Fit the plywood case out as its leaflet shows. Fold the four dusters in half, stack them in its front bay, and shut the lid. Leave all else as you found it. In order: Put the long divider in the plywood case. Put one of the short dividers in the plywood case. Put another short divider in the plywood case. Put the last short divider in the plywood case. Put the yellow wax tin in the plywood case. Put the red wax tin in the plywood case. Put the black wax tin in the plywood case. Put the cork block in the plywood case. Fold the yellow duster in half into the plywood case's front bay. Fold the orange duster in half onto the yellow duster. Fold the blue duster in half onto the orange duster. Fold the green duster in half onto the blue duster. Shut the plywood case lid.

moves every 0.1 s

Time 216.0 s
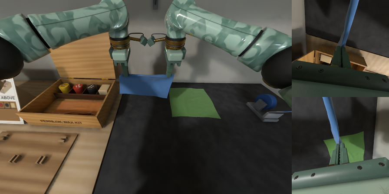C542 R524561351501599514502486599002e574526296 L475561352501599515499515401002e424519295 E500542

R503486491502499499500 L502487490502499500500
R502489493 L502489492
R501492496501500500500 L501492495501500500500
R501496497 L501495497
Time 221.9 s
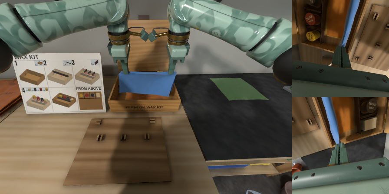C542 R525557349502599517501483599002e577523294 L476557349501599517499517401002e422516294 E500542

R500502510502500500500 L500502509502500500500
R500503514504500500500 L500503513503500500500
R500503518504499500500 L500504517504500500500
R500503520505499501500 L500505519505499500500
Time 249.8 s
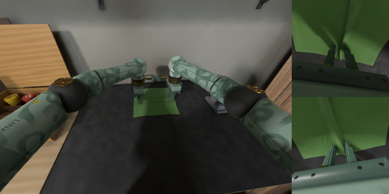C542 R536610364500600500491500600026e567553298 L487610359500600500509500400025e446548300 E500542

hold
hold
R500504500499500500493 L500503500500500500494
hold
hold
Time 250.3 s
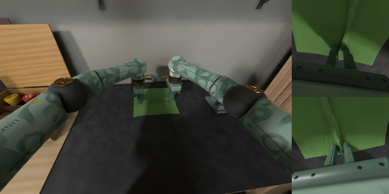C542 R536610364500600500491500600019e567553298 L487610359500600500509500400020e446548300 E500542

R500503499
R500503499500500500495 L499503500500500500494
hold
R501504499
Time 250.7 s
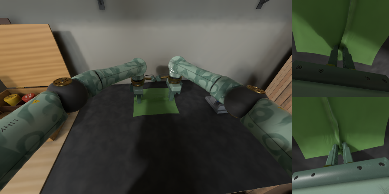C542 R536610364500600500491500600014e567553298 L487610358500600500509500400014e446548300 E500542

hold
R501504500499500500493 L500502500500500501493
R501503500499500500493 L499503500500500501493
hold
R500504500500500500500
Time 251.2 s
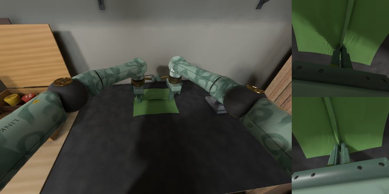C542 R536610364500600500491500600007e567553298 L487610358500600500509500400006e446548300 E500542

hold
L500503500
R501503500
hold
hold
hold
R500504500
hold
hold
R501503500
hold
hold
hold
R500504500
hold
hold
hold
R501503500
hold
hold
hold
R500504500
hold
hold
hold
R501503500
hold
hold
hold
R500504500
hold
hold
hold
R501503500
hold
hold
hold
R500504500
hold
hold
hold
R501503500
hold
hold
hold
R500504500
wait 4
R501503500
R501502500 L500502500
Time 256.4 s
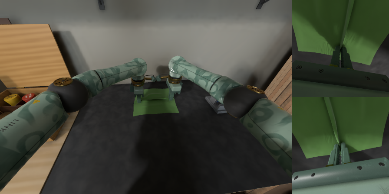C542 R536610364500600500491500600007e567554298 L487610358500600500509500400006e446548300 E500542

R501501500 L500501500
R500500500 L499500500
R500498500 L499498500
R501497499 L500497500
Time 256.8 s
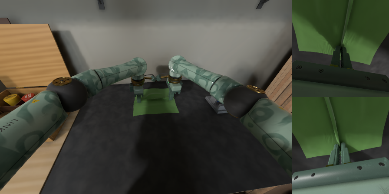C542 R536610363500600500491500600007e567553298 L487609358500600500509500400005e446547299 E500542

R501495499 L500495500500500500495
R500494499 L500494500
R500495500
R500498500 L500499499
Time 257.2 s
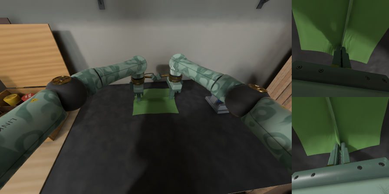C542 R536608363500600500491500600007e568552298 L487607358500600500509500400002e446546299 E500542

L500499499
hold
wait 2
R500498499 L500498499
R500495499 L500496499500499500500
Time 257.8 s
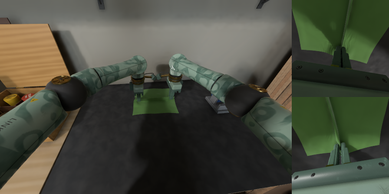C542 R536608363500600500491500600007e568552298 L487607358500600500509500400002e446546299 E500542

R500491499501500500500 L500492499
R500489499 L500489499501499500500
R500487499501499500500 L500487499
R500486499 L500486498
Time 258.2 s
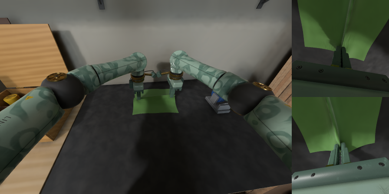C542 R536603363500600501490499600007e569550298 L487603358500600501510501401002e445544300 E500542

R500487499 L500486498500499500500
R500488499 L500488499
R500491499501499500500 L500491499501499499500
R500494499 L500494499
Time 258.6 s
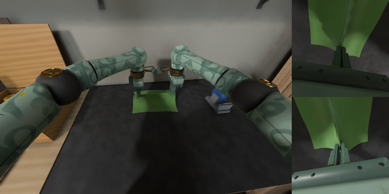C542 R536598363500600502489498599007e570548298 L487598358500600502511502401002e443541300 E500542

R500496499 L499497499500500500500
hold
hold
hold
R500498499 L500498500
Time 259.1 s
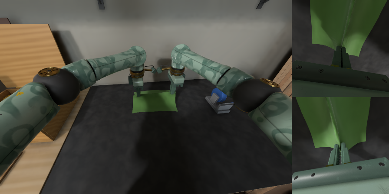C542 R536598363500600502489498599007e571548298 L487597358500600502511502401002e443541300 E500542

R500495499 L500495500
R500491500 L500490499501500500500
R500487500501500500500 L500486499
R500482499 L500482499501500500500
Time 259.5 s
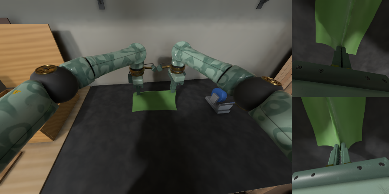C542 R536594363500600503489497599007e571546298 L487593358500600503511503401002e442539300 E500542

R500479499501500500500 L501479499502500501500
R500477499502500500500 L500477499
R500477498 L499477499501500500500
R499476497501500500500 L499477498501500500500
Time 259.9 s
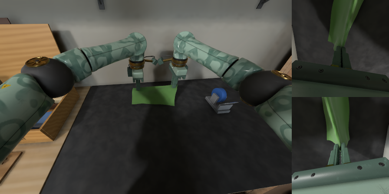C542 R536585363500600505489495599007e572541298 L487584358500600505511505401002e442534299 E500542

R497477496501500500500 L498478497502500500500
R496478494502501500500 L496478496502501500500e491484498
R495479492502502501500 L494478495502501500500
R494479491503502501500 L493479494502502501500
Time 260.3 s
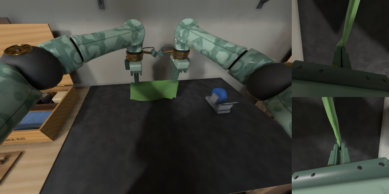C542 R534575361499600507491493599007e574536297 L486574356500600508510508401002e438527298 E500542

R493480490503502500500 L492480493503503501500
R492481488502503500500 L492481492503503501500
R491482487502503501500 L491481492502503500500
R491483487502503501500 L491483492502503500500
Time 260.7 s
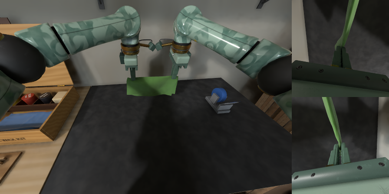C542 R531567356499599512494488599007e577531296 L482566353499599512506512401002e431522297 E500542

R491483487502503501500 L491483492502503501500
R491483488502503500500 L491483492502502501500
R492484488502502500500 L491483493502502501500
R492486489502502501500 L492486494502502501500
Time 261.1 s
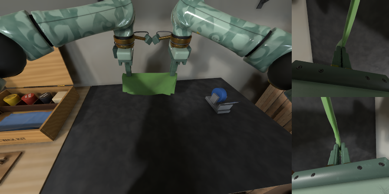C542 R527560351499599515499485599007e578526295 L478559350499599516502516401002e426518295 E500542

R494488491502502501500 L494489495501502500500
R497492494 L497493496501502500500
R498495497 L498495497
hold
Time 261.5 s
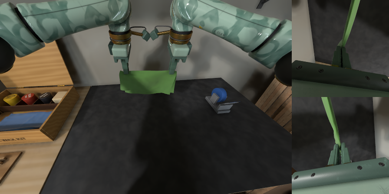C542 R525556348499599517501483599007e579524294 L476556348499598517499517402002e423516294 E500542

hold
hold
hold
hold
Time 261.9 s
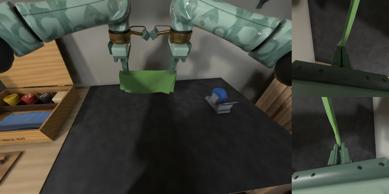C542 R525556348499599517501483599007e579524294 L476555348499598517499517402002e423516294 E500542

hold
hold
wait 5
B499502500
B495508502
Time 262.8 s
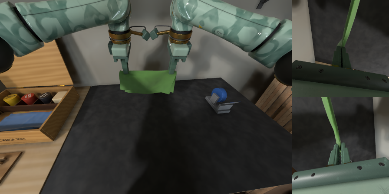C542 R525556348499599517501483599007e578524294 L476556348499598517499517402002e422516294 E500542

B489515504
L497498498 B483523505
B478531506
B474537507
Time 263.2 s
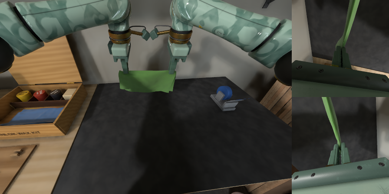C542 R525556348499599517501483599007e578524294 L476555348498598517499517401002e422516294 E500542

B471540509
B469542510
B468543509
B469543509
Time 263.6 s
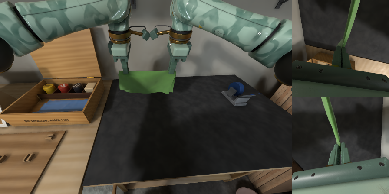C542 R525556348499599517501483599007e579524294 L476555348499598517499517402002e423516294 E500542

B471541509
B474537508
B477531507
B481525505
